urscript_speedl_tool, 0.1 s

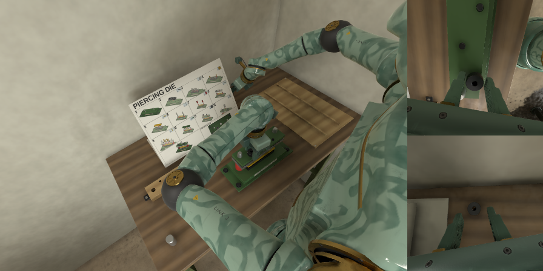R 71 724 838, -40 83 39, 70 0 72, 42. L 92 643 407, 0 100 0, 43 0 -90, 34. Base. Camera 779, -9 79 61, 99 12 0

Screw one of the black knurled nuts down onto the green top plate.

speedl(in_tool([0.000, 0.000, 0.000, 0.00, 0.00, 0.00]), a=5) # right
rq_move(158) # right
speedl(in_tool([0.000, 0.000, 0.000, 0.01, -0.01, -1.98]), a=5) # left
rq_move(176) # left
set_base([0.000, 0.000, 0.00])
